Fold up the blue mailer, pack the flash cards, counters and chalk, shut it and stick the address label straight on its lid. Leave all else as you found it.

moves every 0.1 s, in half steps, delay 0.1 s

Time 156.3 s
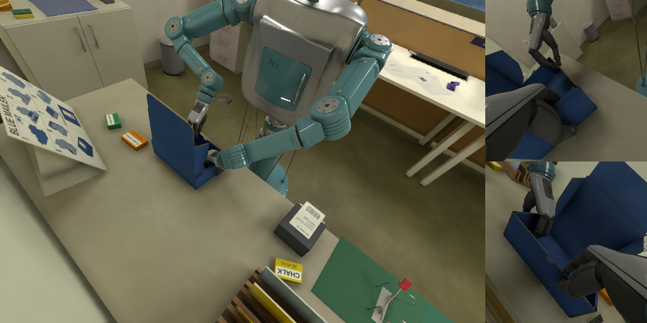C550 R476674417495600492451490413000t516542624i521554625m502551624e448612501 L499682379500600500575500433019t514469623i521436623m504436623e573595367

L496504502t502493499
L498506502t501500501i501495502m500497502
L498506502500500500500t501502501i501499502m500501502
L500504500t500502501
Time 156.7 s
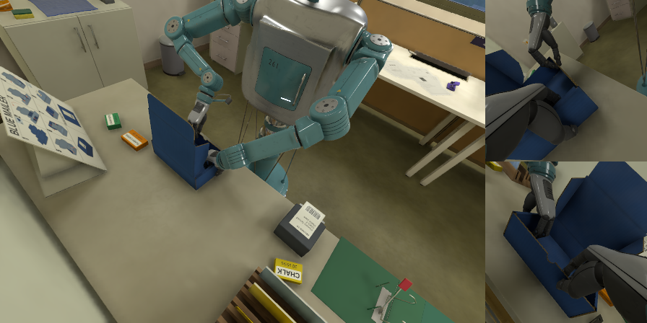C550 R476674417495600492451490413000t517542624i521554625m502551624e448611501 L499683379500600500575500433020t515470624i521436624m504435624e573595367

L504504498i500504500m500504500
L506502496i500505500m500505500
L504502494i500505500m500505500
L504500494i500505500m500504500
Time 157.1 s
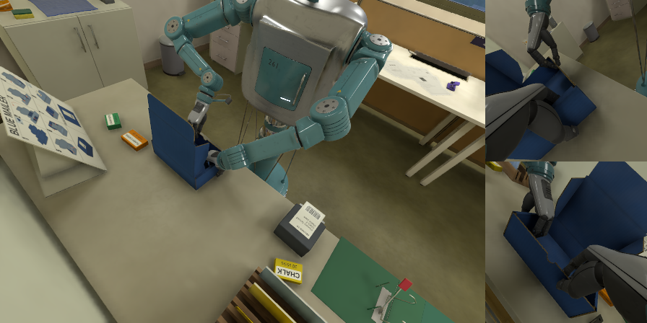C550 R476674417495600492451490413000t517542624i521554625m502551624e448612501 L499683379500600500575500433018t515472625i521439625m504439625e573595367

Li500505500m500505500
Li500505500m500505500
Li500501500m500502500
Lt501491498i499504498m500501499
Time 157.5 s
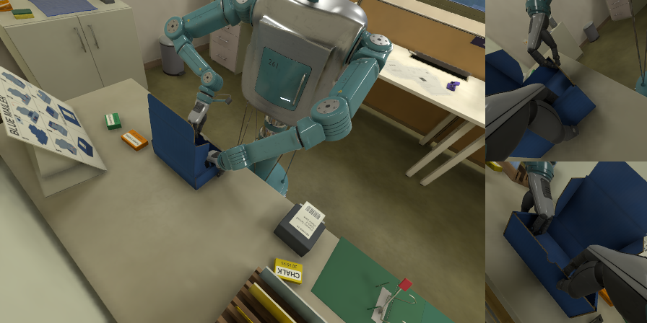C550 R476674417495600492451490413000t517542624i521554625m502551624e448612501 L500683378500600500575500433013t515472625i522444626m504444626e574595366

Lt502478493i499512494m500505496
Lt504466485i498521489m501510494
Lt504466482i498524487m501512493
R500510502
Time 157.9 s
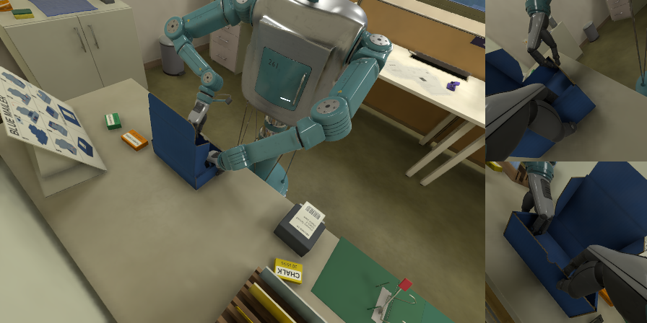C550 R476674417495600492451490413000t517542624i521554625m502551624e448612501 L500683378500600500575500433004t516464623i522445624m505445624e574595366

R500504502 L500500498t504467483i497524487m500512494
R512502492 L514500490500498500500
R530502479502498500500 L534500479
R541502469502496500500 L549500469500496500500
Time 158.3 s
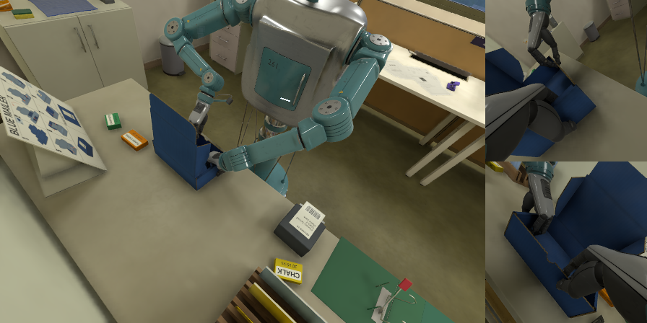C550 R478673416496600492451491413000t517542624i521554625m502551624e448612500 L502683377500600500575500434003t516463623i521445624m505445624e575595366

R545502465500494500500 L553500467500496500500
R545502463500494500500 L555500465500494500500
R547502461500494500500e521522446 L557502465500494498500
R547502461502496500500e521518446 L557502465500494498500
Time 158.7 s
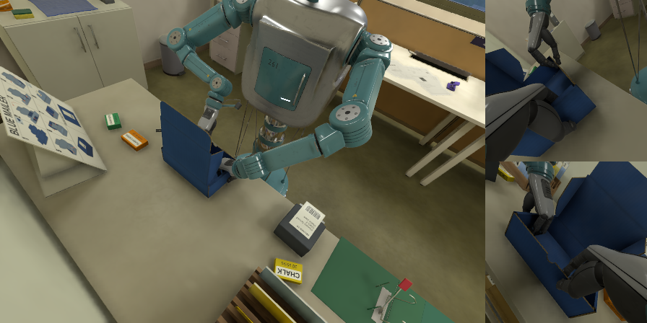C550 R488673409496600492455491411000t517542624i521554625m502551624e452618491 L513683370499600500578501437003t516463623i521445624m505445624e585593360

R547502463500496500500e523518450 L555500465500496500500
R541502469500496500500 L549500469500496500500
R535502473500496500500 L542500475
R526502479 L530500479500498500500
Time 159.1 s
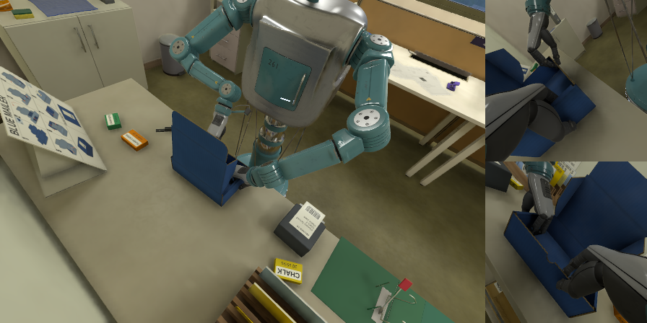C550 R498674401496600492458491410000t517542624i521554625m502551624e457622480 L524683364500600500580501439003t516463623i521445624m505445624e595591356

R516502488500498500500 L520500486500498500500
R508502494 L512500494
hold
L500500498
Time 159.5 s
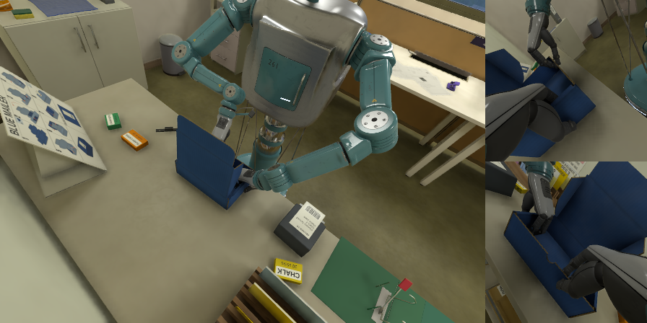C550 R501674399496600492459491409000t517542624i521554625m502551624e460623476 L527683362499600501580501440003t516463623i521445624m505445624e599591355

hold
Rt503533482i498478488 Lt504470486i498523489m500511495
Rt501516494i499490496m502496498 Lt501486495i499511496m500505498
Rt500499500i499500500m500501500 Lt500501500i501500500m501500500
R498500500i499501500 L500496498i500499500m501499500
Rt500498500i500502500m499501500 L500494498t500501500i500498500m500498500
Rt500498500m499502500 L500492500t500502499i500498499m500498499
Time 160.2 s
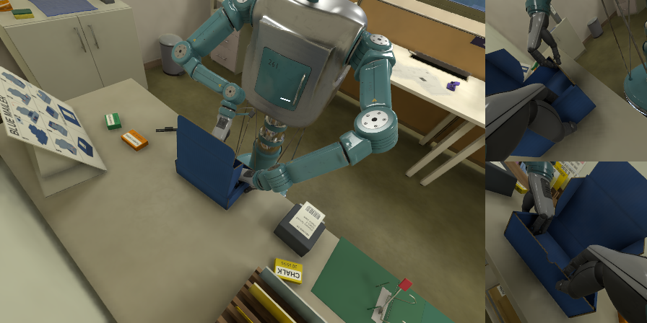C550 R501673399496600492459491409000t517540624i520556625m502552624e460623476 L527683362500600500580501440007t516465623i522443625m505443625e599591355

R500498500t500497500i500503500m499504500 L500490502t500504499i500497499m500497499
R500494500t499489500i500510500m500512500 L500490502t500510501i500489500m500489500
R500488500t498492501i501508501m501510501 L500490500t499511501i499486500m499488500
R500468500t498494500i501505500m502506501 L504478506500498500500i499490501m499490501
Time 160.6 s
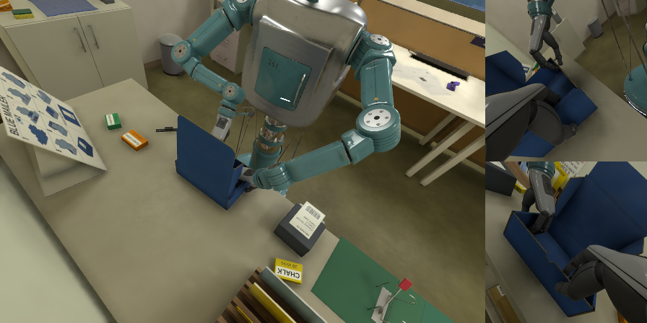C550 R501673399496600492459492409007t517536624i520559625m501557624e459623476 L527681362500600500580501440015t516469623i522439625m505439624e600589355

R496442502t499493500i500507500m502507501 L508456514500494500500t499505501
R474438517502502498500t500489500i500511500m502511501e470466509 L506446518500486500500t500502501
R447450535506504498500t500484500i500516500m502516500 L502448516500476500500
R425462548508504496500t500482500i500518500m501518500 L500452512500468498500
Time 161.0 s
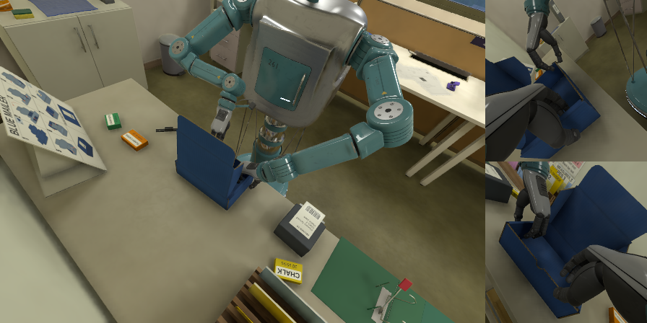C550 R499663400497600493459492409027t515526624i521569625m503568625e456619476 L528673364499600500583501445034t515478624i521429626m504429625e602581353

R421468552508504496500t500481500i500518500m501518500 L498452510500464498500
R443478537t500484500i500515500m500516500 L498466508500474500500
R474490517t500489500i500508500 L500486502500488500500e508488500
Le520518496
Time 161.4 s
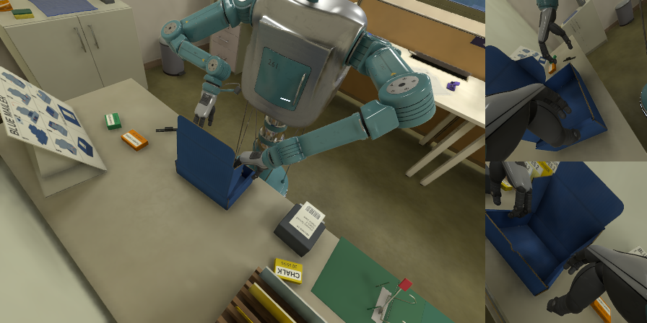C550 R484656410499600497456497410070t515505625i521591626m504589626e448610489 L528664366500600500593500464034t515478625i521429626m504429625e601566354

Le520524496
L500500502e524530496
L498500502e530538495
Le532542495
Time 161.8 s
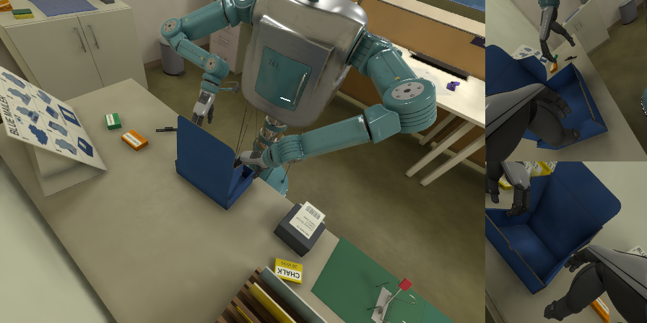C550 R484656410499600497456497410080t515499625i521594626m504594626e447609490 L528664366500600500594500465034t515478625i521429626m504429625e605570353

Le532546497
Le532550501
Le530552505
Le528556507
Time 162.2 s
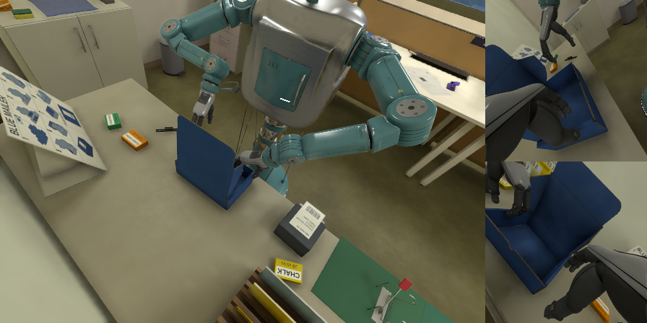C550 R484656410499600497456497410080t515499625i521594626m504594626e447610489 L528664366500600500594500465034t515478625i521429626m504429625e612580352

Le526558509
Le524558512
R500500500 Le520556516
Le516556518
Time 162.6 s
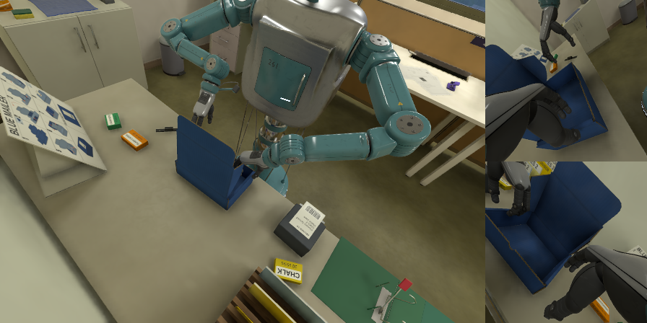C550 R484656410499600497456497410080t515499625i521594626m504594626e447610490 L528664366500600500594500465034t515478625i521429626m504429625e617592354

Le514558520
Le510558522
Le509558526
Le505558530
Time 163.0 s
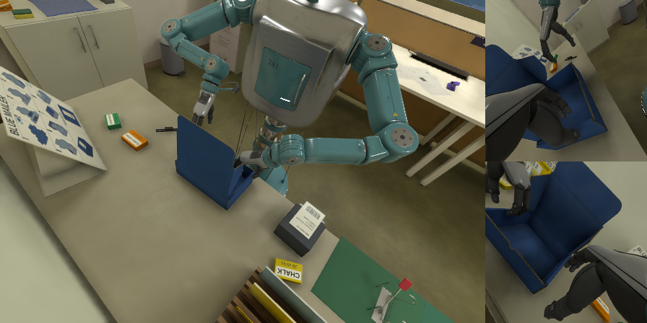C550 R484656410499600498456497410080t515499625i521594626m504594626e447610490 L528664366500600500594500465034t515478625i521429626m504429625e620604358

Le501558532
Le497558534
Le493558538
R498498502 L500498500500498500500t500501500i500498500m500498500e491556540
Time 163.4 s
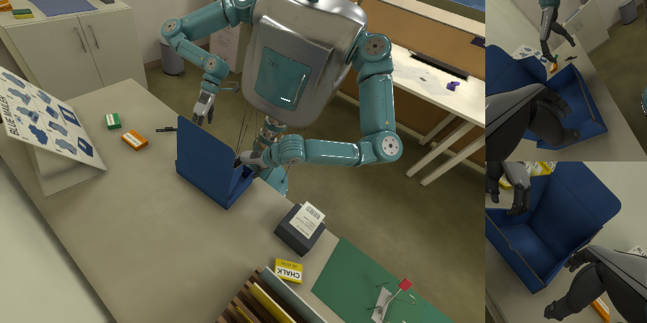C550 R484656410499600498456497410080t515499625i521594626m504594626e447610490 L528664366500600500594500465034t515478625i521429626m504429625e620616365

R476490514502502498500 L504486502500486500500t500507500i500493500m500493500e501542534
R457484529506504498500 L510474504500470500500t500512500i500487500m500487500e516522522
R462486525 L520470502500462500500t500512500
L528476499500460500500e536512517
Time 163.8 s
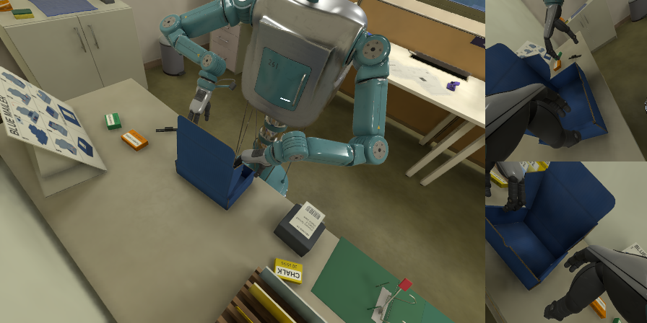C550 R479655413500600499455499411080t515499625i521594626m504594626e445606494 L529661366500600500597500475046t515483625i521423626m504423625e621625372

L532480497500460500500e525536540
L532482497500460500500t500501500e498570576
L532482497500460500500e474582599
L534484497500460500500e462572601
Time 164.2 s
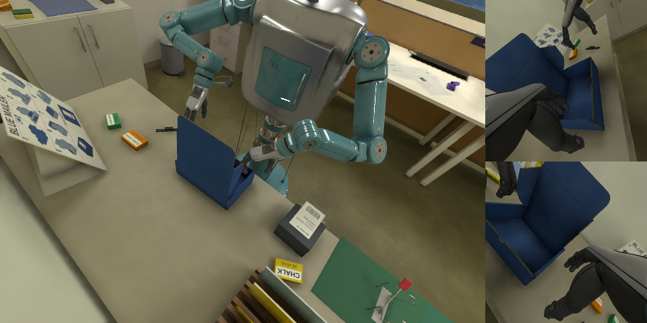C550 R477654414500600500454500411080t515499625i521594626m504594626e445605496 L536656366499600500600501504060t515491625i521416626m504416625e625633380

R500500500 L534486495500464498500e460554589
L530488497500468498500e461538571
L516492500500480498500e473520543
L504496500
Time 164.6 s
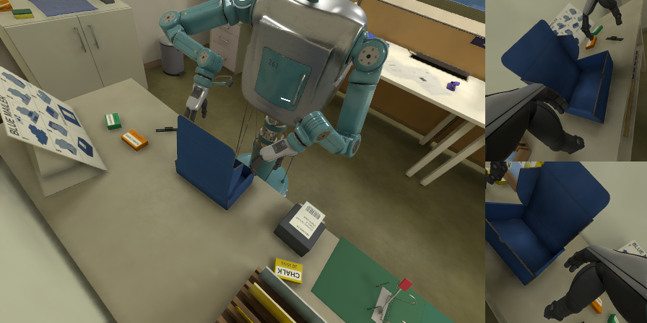C550 R477654414500600500454500411080t515499625i521594626m504594626e445605496 L543653365499600501595501531060t515491625i521416626m504416625e618645399

hold
hold
hold
hold
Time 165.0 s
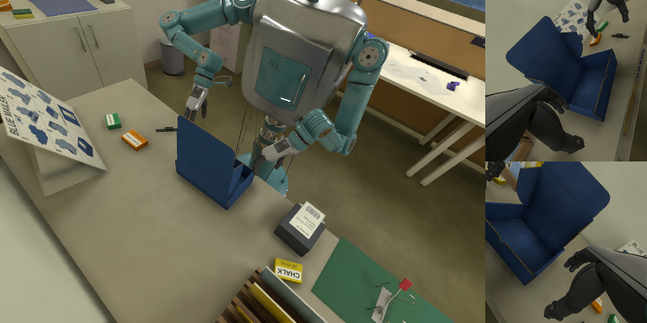C550 R477654414500600500454500411080t515499625i521594626m504594626e445605496 L543652365500600500594500534060t515491625i521416626m504416625e616645401

L500500502
R500498502
hold
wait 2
R468502497500502500500
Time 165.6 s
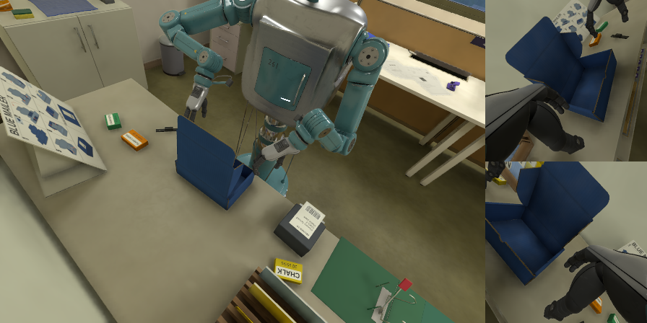C550 R477654415500600500454500411080t515499625i521594626m504594626e445605496 L543652365500600500594500534060t515491625i521416626m504416625e616645401

R434504495500504500500
R408504496500506500500 L498498500
R400502494500508500500e489466530
R396504492500508500500
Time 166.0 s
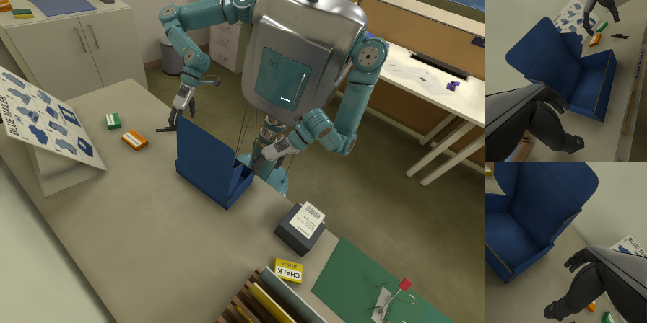C550 R463654414500600500452500413080t515499625i521594626m504594626e444601501 L543652365500600500594500534060t515491625i521416626m504416625e616645401

R396504492500508500500
R396504494500508500500
R396504494500508500500
R398504492498506500500
